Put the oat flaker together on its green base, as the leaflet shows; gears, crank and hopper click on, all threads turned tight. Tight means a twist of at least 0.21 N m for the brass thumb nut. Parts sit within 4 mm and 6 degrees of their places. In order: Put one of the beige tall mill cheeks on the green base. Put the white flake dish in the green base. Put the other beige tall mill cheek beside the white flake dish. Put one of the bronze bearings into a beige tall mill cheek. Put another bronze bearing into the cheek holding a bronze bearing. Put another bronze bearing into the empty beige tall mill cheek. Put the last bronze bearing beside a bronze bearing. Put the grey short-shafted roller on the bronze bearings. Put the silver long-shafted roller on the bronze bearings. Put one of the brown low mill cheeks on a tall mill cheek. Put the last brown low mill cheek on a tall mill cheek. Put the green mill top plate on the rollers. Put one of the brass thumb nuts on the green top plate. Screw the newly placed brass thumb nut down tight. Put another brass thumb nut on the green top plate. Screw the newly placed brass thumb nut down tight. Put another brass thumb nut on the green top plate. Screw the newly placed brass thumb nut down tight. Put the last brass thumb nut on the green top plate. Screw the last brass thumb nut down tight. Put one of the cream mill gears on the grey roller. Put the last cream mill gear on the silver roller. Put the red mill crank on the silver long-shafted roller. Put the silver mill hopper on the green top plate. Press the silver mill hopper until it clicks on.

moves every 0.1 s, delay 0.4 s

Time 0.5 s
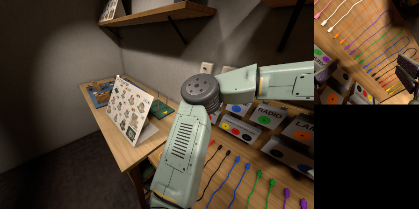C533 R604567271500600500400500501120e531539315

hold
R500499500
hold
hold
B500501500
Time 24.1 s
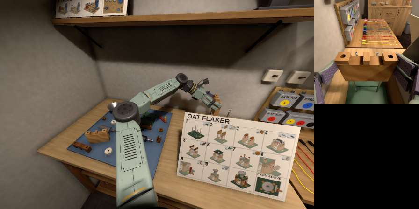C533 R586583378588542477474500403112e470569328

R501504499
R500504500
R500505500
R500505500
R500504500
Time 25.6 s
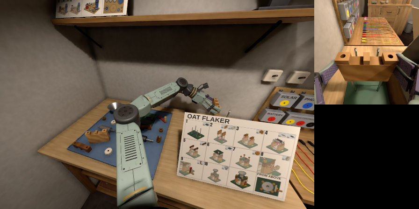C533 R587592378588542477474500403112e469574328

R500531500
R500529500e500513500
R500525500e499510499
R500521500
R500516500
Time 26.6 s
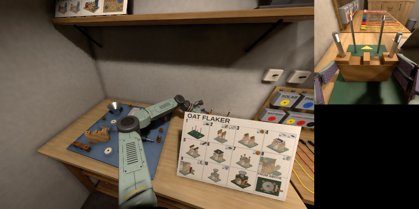C533 R587617378588542477474500403112e469587329

R485502505
R478502507
R471502510
R465501512
R464500513
R463500514
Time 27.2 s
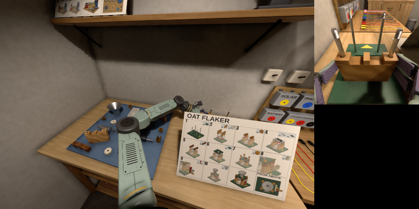C533 R585618378588541477474500403112e467589328

R461499516500499500487
R478500508
R490501503500500500500
hold
hold
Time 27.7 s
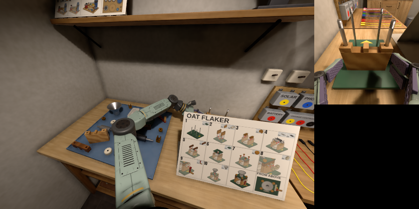C533 R574619382588542477474500403102e463589326

R500497500499497503493
R500494500497493505478
R499491501495489509500
R499491501493486511472
R500490501493484512500
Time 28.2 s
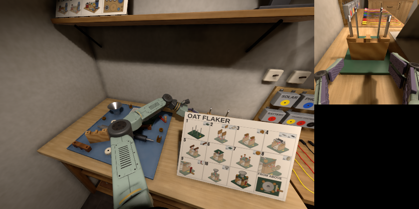C533 R568618384588542477474500403098e461590325

R499490501493484513473
R499489501493484513500
R500489500493483513489
R500490500492484513500
R499490500492484513500
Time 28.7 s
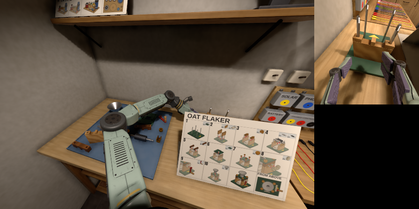C533 R568614384584554490496488401062e456576323

R499490501493484513500e516466494
R499490500494485512500e514477496
R500492500495489509500e511486498
R500493501496492506500e509490499
R500496500498496503500
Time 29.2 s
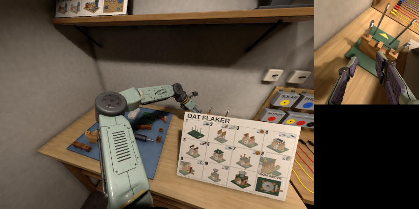C533 R568609384569572504529478407042e461551319

R500499500
hold
hold
hold
hold
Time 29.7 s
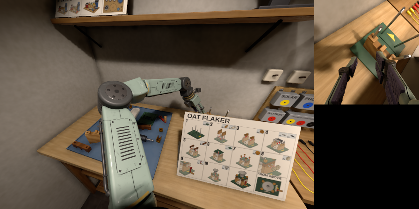C533 R567605385557582510548476416042e466544318

hold
R499501500
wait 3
B500501501
B504505500
B510513500
B518522499
B523529499
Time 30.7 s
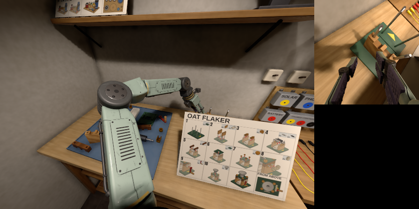C533 R567605385557582510548477416042e466544318

B528535499
B529537499
B528536499
B526533499
B521527499
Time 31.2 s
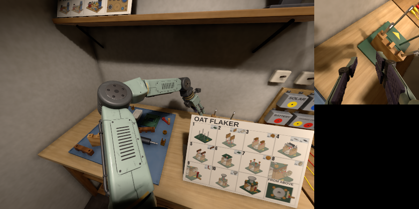C533 R567605385557582510548477416042e466544318

B515518499
B508510499
hold
hold
hold
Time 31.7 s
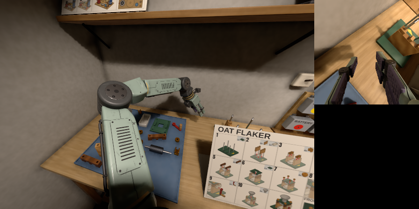C533 R567606385557582510548476416042e467544317

hold
hold
hold
R501499499
R508495495499497502500e506495500
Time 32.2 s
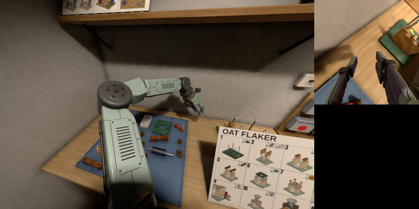C533 R567605385557582510548477416042e466544318

R518491489497494505500e514492501
R528486482495490509500e525487503
R534484479494486511500e535487505
R539482476493483513500e543490507
R540483475492482514500e549497509
R541485475492482514500e554503511
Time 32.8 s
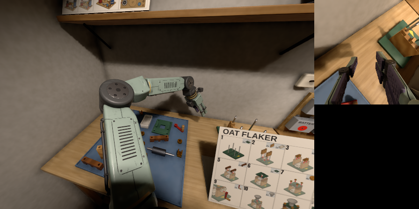C533 R571603382554584510552476418042e469542318

R541488474492482514500e559510511
R541493474492483514500e563516509
R541498474492483514500e567522506
R538507476493484513500e564525502
R531516479494485512500e556523497
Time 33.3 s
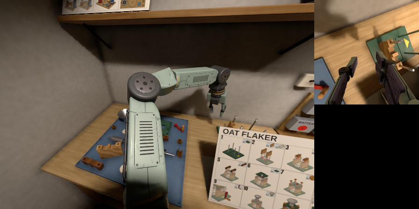C533 R590595370530595511578482440042e491539322

R519521487495489508500
R509520494497494505500
R502512499499497502500
R501504499
hold
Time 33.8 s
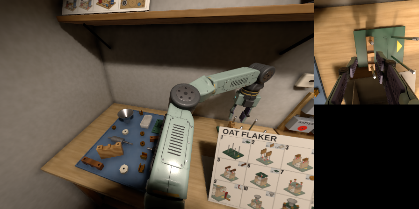C533 R610596358504600503595497467042e524550324

R500500500
hold
hold
hold
R501500500
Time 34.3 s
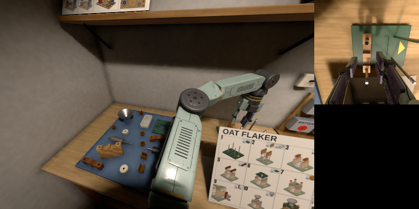C533 R612601356500600500596500473042e529553323

hold
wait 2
R500509500
R500519500
R500527500500501500500
R500529500
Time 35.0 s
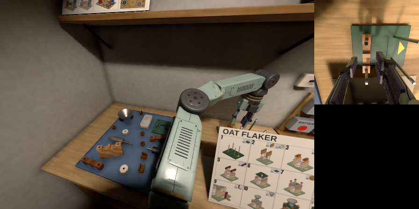C533 R612602356500600500596500473042e529553323

R500525500
R500518500
R500510500
hold
hold
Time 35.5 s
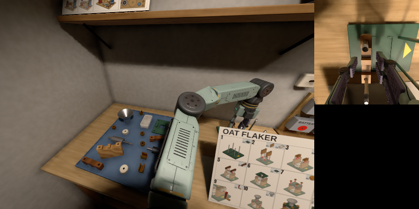C533 R613613356500600500596500472042e528557325

R500499500500500500470
hold
R500500500
hold
hold
hold
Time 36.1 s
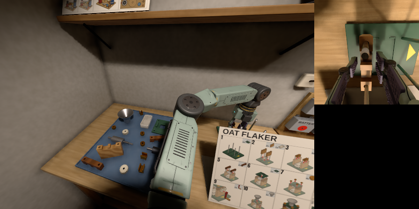C533 R613616356500600500596500472041e527559326

hold
hold
hold
hold
R499500500
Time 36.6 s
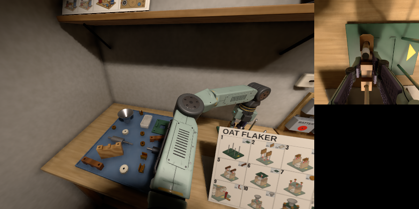C533 R612616356500600500596500473022e527559326

R493500502
R486500504
R479500507
R473500509
R468500511
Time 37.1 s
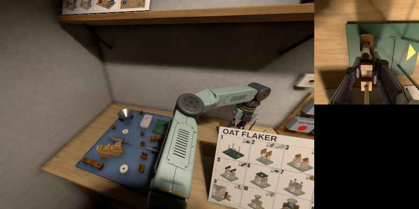C533 R612616356500600500596500473021e527559326

R463500514
R460500515
R459500517
R467500514
R473500511
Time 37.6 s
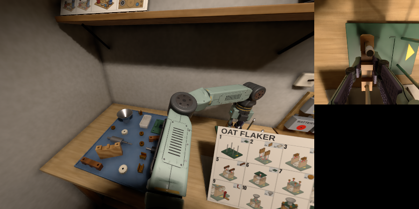C533 R608616356503600500596497473022e520558328

R473500511
R470500512
R470500512
R471500511
R471500511
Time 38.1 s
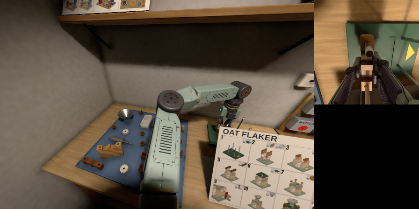C533 R596616361502600500596498471021e509557330

R470500511
R470500512
R471500511
R474500510
R478500508
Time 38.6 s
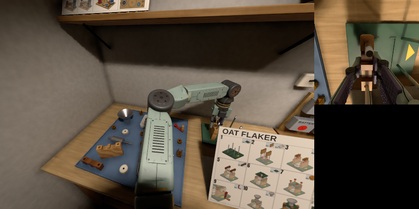C533 R586616364502600500596498471021e501556330

R484500507
R488500505
hold
hold
R495500502500499502510
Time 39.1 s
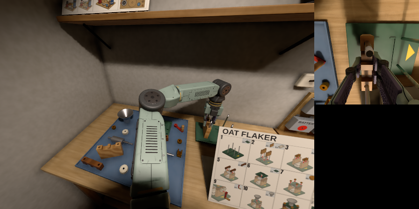C533 R577616367502600500596498471021e493556330

R499500500500500502520
R500500500
hold
hold
R500498500
R500489500
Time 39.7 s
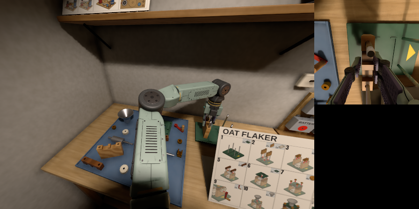C533 R577616367501600500596499471028e494556330

R499476500500502500511
R496462501500508500500
R492453502500514500521
R486451503500517500500
R478452505500518500519
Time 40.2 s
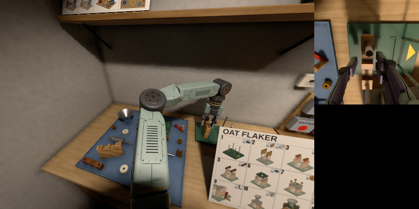C533 R577615367500600500596500471042e495555329

R468458508500519501500
R460466509500520501520
R454477511500519500500
R450488512500519500516
R448497513500519501500
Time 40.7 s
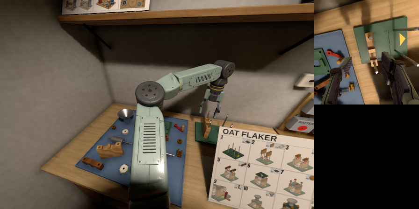C533 R571592368501600500586500450067e493546326

R449503513500519501520
R449508512500519500500
R448511512500518500515
R449516512500518501500
R451518512499519501500
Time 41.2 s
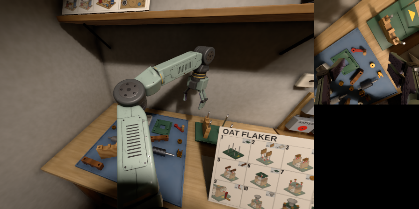C533 R547581374500600501563500423097e477544322

R452521512499519500500
R451523511500519500500
R453525511500519500500
R454526511500519501500
R455529511500519501500
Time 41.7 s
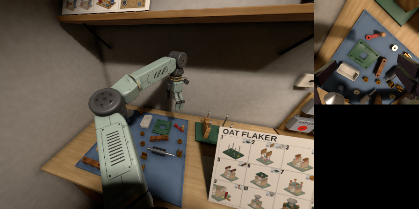C533 R520587380500600500534500406120e460551318

R458530510501519500500
R461531509500518500500
R465532508500516500500
R477527506500510500500
R485522503
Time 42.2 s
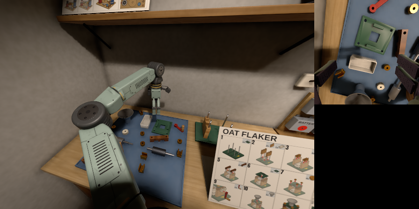C533 R495601386500600500499500400120e446560313

R495511501501501501500
R498504500
hold
hold
R501508500
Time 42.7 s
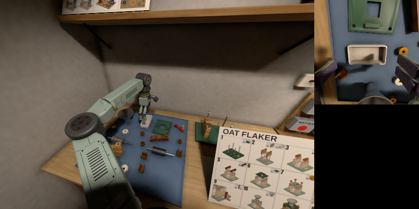C533 R480616390501600500476500403120e440569310

R501518499
R501525499499499500500
R501526499
R501523500
R500517500
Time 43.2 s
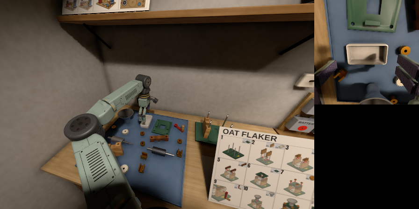C533 R480618390500600500476500403120e439570310

R500509499
hold
hold
R500499501500500500484
hold
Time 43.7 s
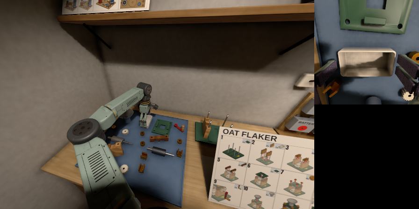C533 R480630389500600499477499403120e438576310

hold
hold
hold
hold
R500500500500500500493
